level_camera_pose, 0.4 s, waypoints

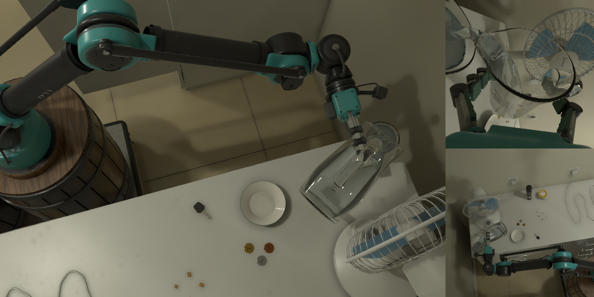R 289 961 291, 25 17 -95, -24 -94 -23, 103. Camera 1106, -2 95 32, 100 2 0
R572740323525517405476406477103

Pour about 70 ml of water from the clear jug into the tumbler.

R571739322526522406470409471075
